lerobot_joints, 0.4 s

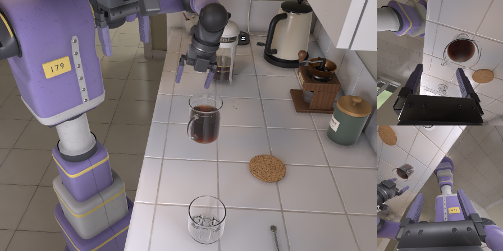R joints 143 1 -114 63 -35 98 -125, 327 30 410, 0 0 -100, 0 -100 0, 68. L joints 75 79 -66 116 105 -98 -1, 264 255 203, -16 -19 -97, 61 75 -25, 68. Torso joints 495. Camera 805 -255 683, -56 51 -65, 67 74 1
{"right_j1.pos": 143.4, "right_j2.pos": 0.6, "right_j3.pos": -113.8, "right_j4.pos": 62.8, "right_j5.pos": -35.4, "right_j6.pos": 98.1, "right_j7.pos": -125.3, "right_grip.pos": 100, "left_j1.pos": 74.6, "left_j2.pos": 79.4, "left_j3.pos": -65.8, "left_j4.pos": 116.2, "left_j5.pos": 104.6, "left_j6.pos": -98.4, "left_j7.pos": -0.9, "left_grip.pos": 100, "t1.pos": 494.8}

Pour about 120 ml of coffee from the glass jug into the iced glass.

{"right_j1.pos": 143.6, "right_j2.pos": 0.5, "right_j3.pos": -113.7, "right_j4.pos": 62.9, "right_j5.pos": -35.2, "right_j6.pos": 98.1, "right_j7.pos": -125.1, "right_grip.pos": 100, "left_j1.pos": 100.0, "left_j2.pos": 65.1, "left_j3.pos": -95.2, "left_j4.pos": 117.7, "left_j5.pos": 99.2, "left_j6.pos": -99.2, "left_j7.pos": -9.5, "left_grip.pos": 100, "t1.pos": 494.2}
